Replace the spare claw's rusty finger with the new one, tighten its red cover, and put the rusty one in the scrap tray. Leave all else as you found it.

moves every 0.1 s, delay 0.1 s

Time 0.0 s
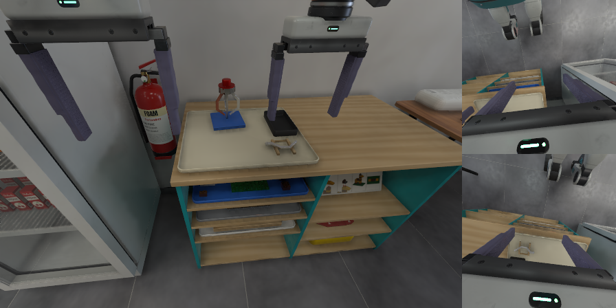C539 R540550346500600500401500488128e589495290 L462542316500600500401500488128e407488266

hold
R500497500 L500497500
R500490500e500491500 L500490500e500491500
R500483500e500482500 L500483500e500482500
R500481500e501479500 L500481500e499479500
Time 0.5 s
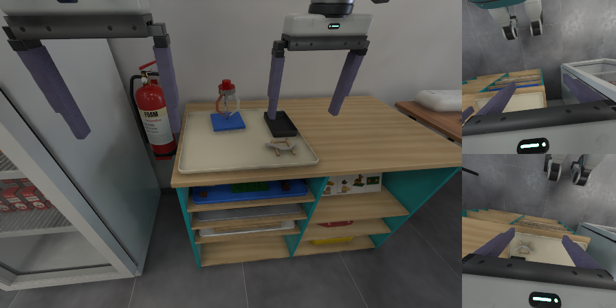C539 R540549346500600500401500488128e589497290 L462541316500600500401500488128e407489266

R500485500e501483500 L500485500e499483500
R500492500e501491500 L500492500e500490500
Le500498500
hold
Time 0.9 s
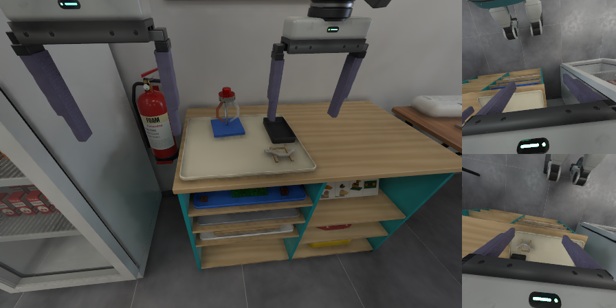C539 R540550346500600500401500488128e589496290 L462542316500600500401500488128e407488266

L500499500
hold
hold
B500500495
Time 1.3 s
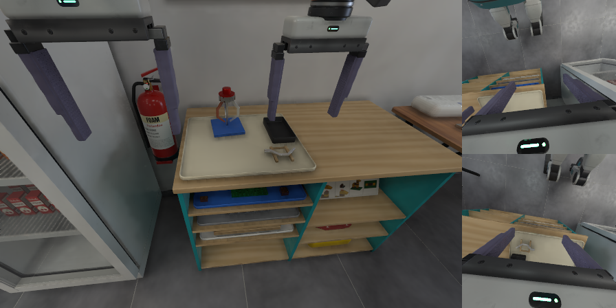C539 R540550346500600500401500488128e589496290 L462542316500600500401500488128e407488266

B500500484
B500500470
R502500500 L501500500 B500500457
B500500446
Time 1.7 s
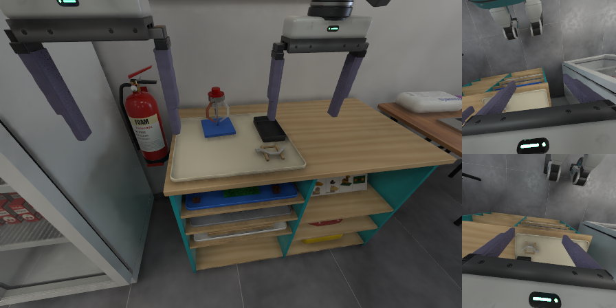C539 R540550346500600500401500488128e588495292 L462542316500600500401500488128e406488264

L501500500 B500500437
L501500501 B500500431
R501500500 B500500428
B500500429
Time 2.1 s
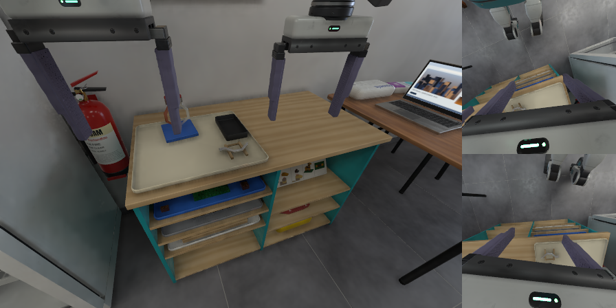C539 R540550346500600500401500488128e587496293 L462542316500600500401500488128e406488263

B500500433
B500500439
B500500448
B500500459
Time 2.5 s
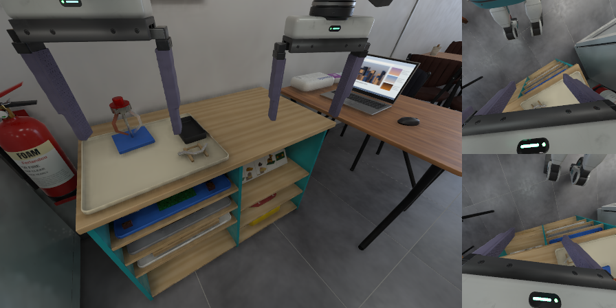C539 R540550346500600500401500488128e589496290 L462542316500600500401500488128e407488266

R499500500 B500500471
R498500500 L499500499 B500500486
R498500500 B503500497
B511500501
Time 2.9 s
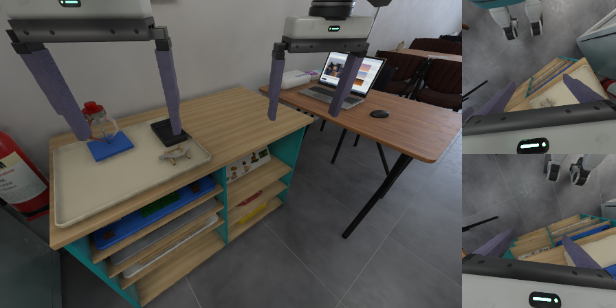C539 R540550346500600500401500488128e589496290 L462542316500600500401500488128e407488266

L499500501 B522500500
B533500500
B542500500
B550500500
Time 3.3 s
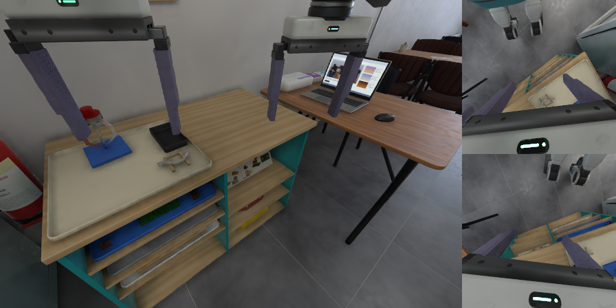C539 R540550346500600500401500488128e589496290 L462542316500600500401500488128e407488266

B556500500
B561500500
B564500499
B565500499
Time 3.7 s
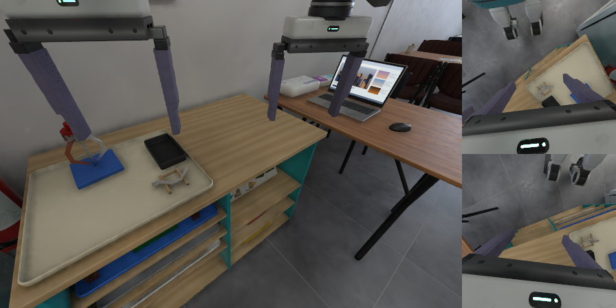C539 R540550346500600500401500488128e589496287 L462542316500600500401500488128e408488262

B564500500
B562500500
B558500500
B552500500
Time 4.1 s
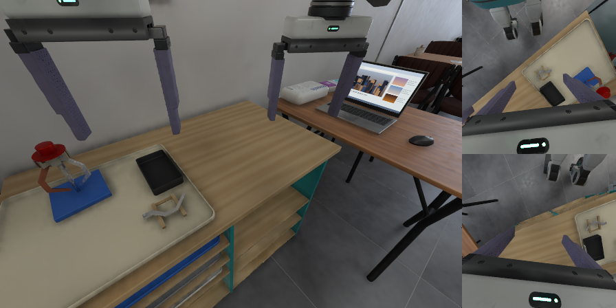C539 R540550346500600500401500488128e589496287 L462542316500600500401500488128e408488262

B544500500
B536500500
R500499499 B526500500
B516500500
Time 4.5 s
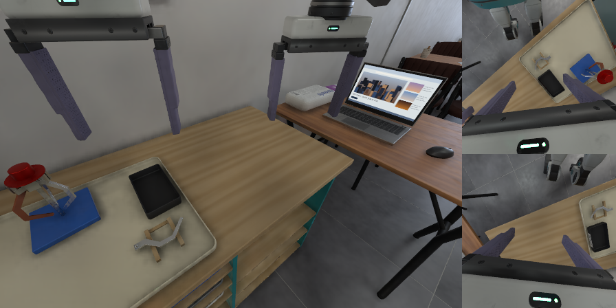C539 R540550346500600500401500488128e589496289 L462542316500600500401500488128e407488264

B505500501
B500500509
B499500524
B500500540
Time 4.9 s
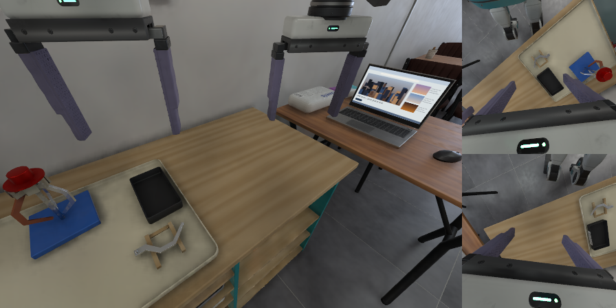C539 R540550346500600500401500488128e589496290 L462542316500600500401500488128e407488267

R498500501 L498501500 B500500552
R498500500 B501500561
B501500567
B500500568
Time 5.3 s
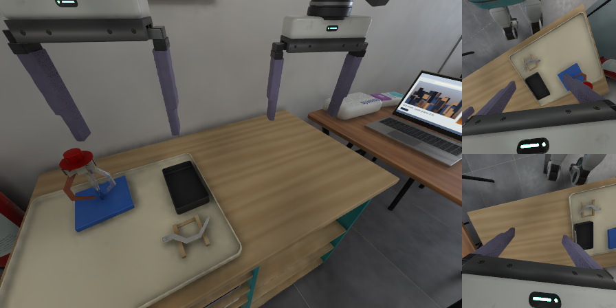C539 R539550346500600500401500488128e591496288 L461542316500600500401500488128e408488268

B500500566
B500500560
B500500550
B500500537
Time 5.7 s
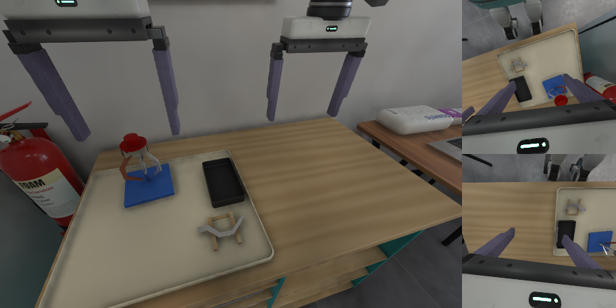C539 R539550346500600500401500488128e590496289 L461542316500600500401500488128e408488267

B500500522
R501500500 L501500501
R502500500 L502500501
hold
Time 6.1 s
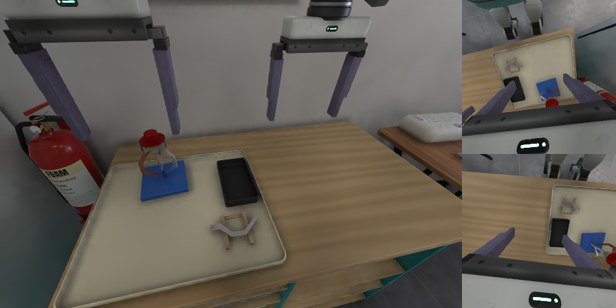C539 R539550346500600500401500488128e588496291 L462542316500600500401500488128e407488266

hold
hold
L499502503500508500460
L498504508500517500460
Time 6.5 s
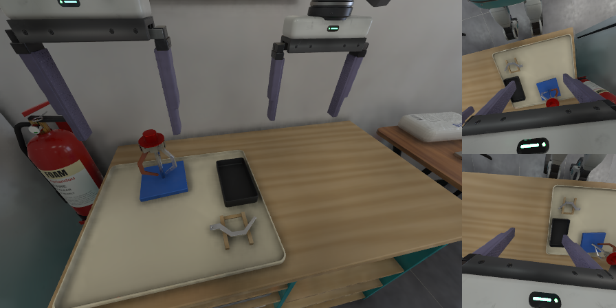C539 R540550346500600500401500488128e589496290 L462542316500600500401500490128e407488266

L495506514500529500460
L494509519500540500500e500514513
L493510521500546500500e502514514
L493510522501549500460e501515514
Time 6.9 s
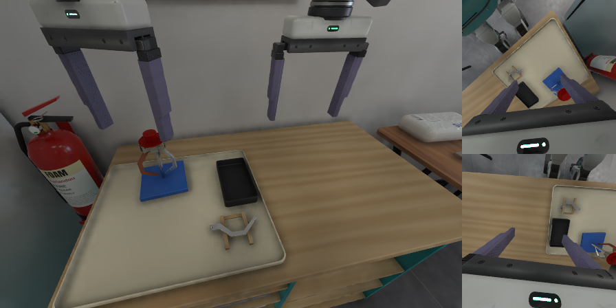C539 R540550346500600500401500488128e589496290 L459546324500600499412501548093e407495272

L492511522501549500463e502516514
L492511522500549500500e504516513
L492510522500549500500e505515513
L493510522501549500500e505513512
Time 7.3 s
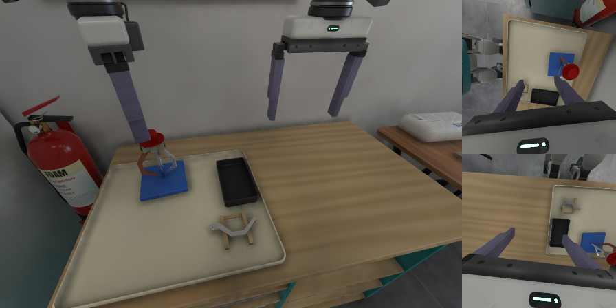C539 R540550346500600500401500488128e589496290 L456550334501600499469501595059e409502278

L493510522501549500500e507512511
L492511522501550500500e508512511
L492511523501550500500e508512510
L493510523501549500500e510511510
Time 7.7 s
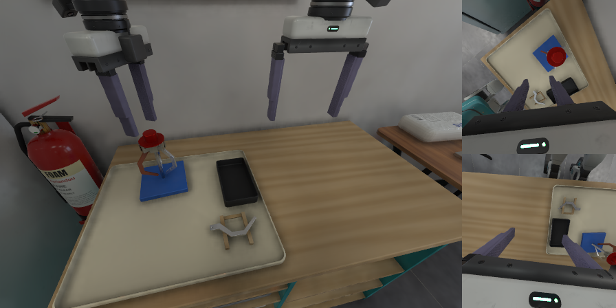C539 R540550346500600500401500488128e589496290 L453554342500600499534501594056e411506282

L493510522501549500500e512510510
L493510522501549500500e513510509
L493510522501548500500e514510508
L493509520501545500500e515508508
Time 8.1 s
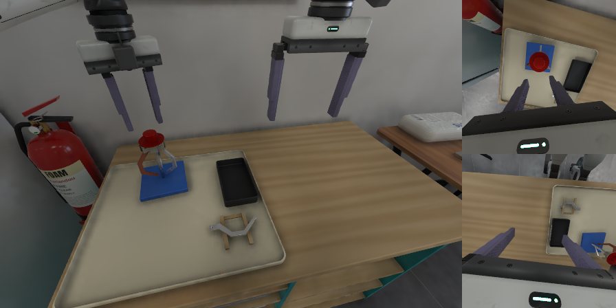C539 R540550346500600500401500488128e589496290 L449559352500600499589500546056e417511287

L495507515501534500500
L497504510501522500500
L498502505501511501500
hold
